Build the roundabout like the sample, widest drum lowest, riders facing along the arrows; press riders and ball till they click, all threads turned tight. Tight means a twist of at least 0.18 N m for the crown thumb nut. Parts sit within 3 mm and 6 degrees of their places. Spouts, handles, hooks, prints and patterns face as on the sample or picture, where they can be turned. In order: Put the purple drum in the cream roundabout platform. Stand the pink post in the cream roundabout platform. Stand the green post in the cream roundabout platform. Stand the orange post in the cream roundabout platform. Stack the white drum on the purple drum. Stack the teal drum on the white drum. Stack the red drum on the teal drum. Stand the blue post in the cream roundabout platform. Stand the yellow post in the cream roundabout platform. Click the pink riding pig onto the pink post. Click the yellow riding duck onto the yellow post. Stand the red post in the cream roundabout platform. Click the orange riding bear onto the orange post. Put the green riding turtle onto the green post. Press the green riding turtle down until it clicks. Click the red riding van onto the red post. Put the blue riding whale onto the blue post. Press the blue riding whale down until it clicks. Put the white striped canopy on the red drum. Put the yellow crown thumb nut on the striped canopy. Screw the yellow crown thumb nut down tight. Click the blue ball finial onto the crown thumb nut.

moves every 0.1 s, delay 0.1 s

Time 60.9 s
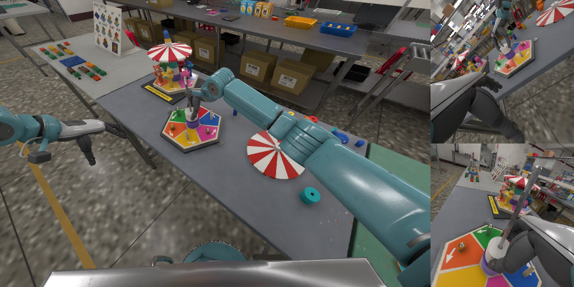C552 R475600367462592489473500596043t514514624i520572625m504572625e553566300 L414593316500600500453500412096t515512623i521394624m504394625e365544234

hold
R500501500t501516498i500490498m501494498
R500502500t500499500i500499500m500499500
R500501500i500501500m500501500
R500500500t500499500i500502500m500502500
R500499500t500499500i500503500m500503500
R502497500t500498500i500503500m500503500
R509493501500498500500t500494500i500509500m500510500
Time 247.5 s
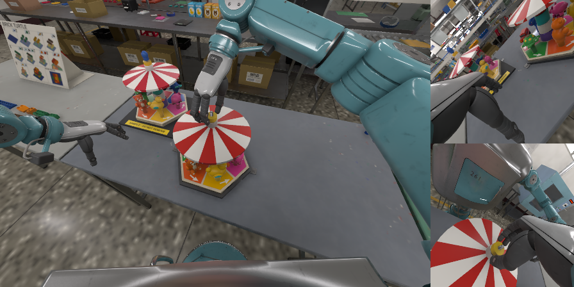C552 R497564322499600500446499416036t515521625i521572626m504572625e566531305 L414595317500600500453500412096t515512623i521394624m504394625e365545234

R499500499501457499500e456480494
R500499500501470499500e469479493
R501500501501485499500
hold
hold
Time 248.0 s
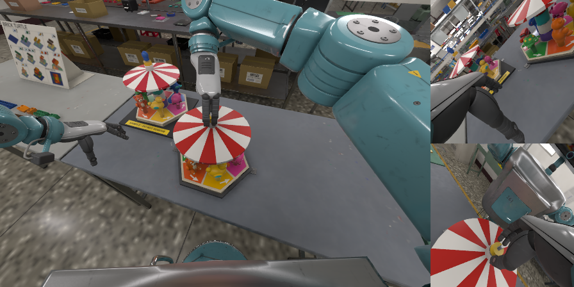C552 R497564322499600499501499400036t515521625i521572626m504572625e546523303 L414595317500600500453500412096t515512623i521394624m504394625e365545234

hold
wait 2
R500500500
hold
hold
R500501500500508500500t501506500i500494500m500496500
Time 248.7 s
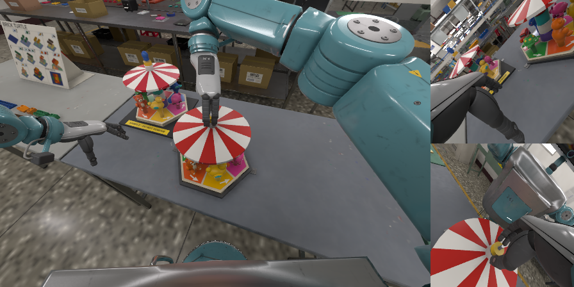C552 R497564322500600500500500400036t515521625i521572626m504572625e546523303 L414595317500600500453500412096t515512623i521394624m504394625e365545234

R500501500500518500500t501512500i500489500m500490500
R501500500500533500500t500513500i500487500m500488500
R500500500500547500500t500502499i500498499m500497500e552497501
R500500499500555500500t502507498i499496498m500502499
R500500500500556500500t503513495i499493496m500501498e558490492
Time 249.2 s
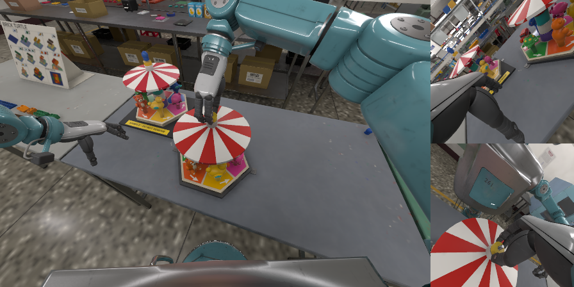C552 R497564323501600501446501416024t514526625i522566626m504564626e560523305 L414595317500600500453500412096t515512623i521394624m504394625e365545234

R500500500500556501500t503517495i499490497m500498498
R500500500500555501500t503515496e545478483
R499499500500553501500t503516496i499488497m500496499
R499499500500550501500
R499499500500546502500e507455477
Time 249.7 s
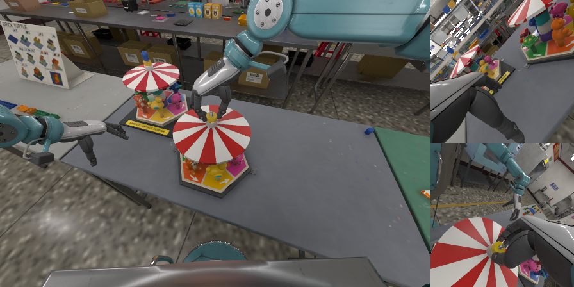C552 R497564323501600500400501501022t514528624i521566625m504565624e585513298 L414595317500600500453500412096t515512623i521394624m504394625e365545234

R499499500500542501500e490445474
R499499500500539501500
R499500500500539501500
R500500500499539500500
R500500500499540500500e469478487
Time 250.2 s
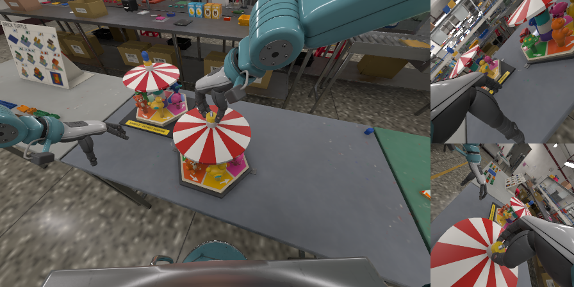C552 R497564322500600500428500569022t514528624i521566625m504565625e579487284 L414595317500600500453500412096t515512623i521394624m504394625e365545234

R500500501500546500500e476497502
R500500501501552501500e475511515
R499500501501555501500e471519522
R500500501500556500500e462518518
R500500501500556500500
